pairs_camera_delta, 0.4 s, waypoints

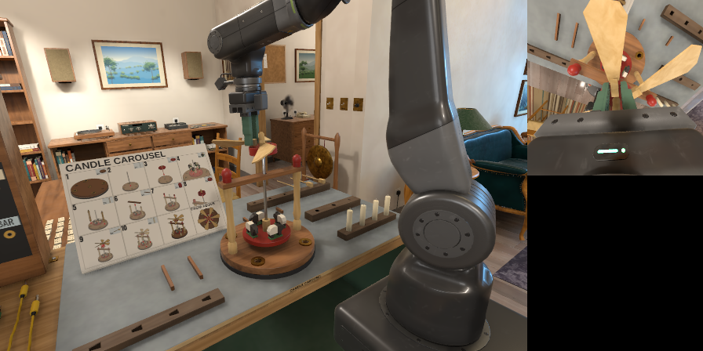R -31 -92 725, 5 95 29, 47 -28 83, 19. Base. Camera 1319, -4 -95 -31

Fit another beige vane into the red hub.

position x=+3 y=-20 z=-1 rotation rx=+0.3 ry=+0.3 rz=-0.6 | base forward=+0 left=+0 turn_left=+0.0
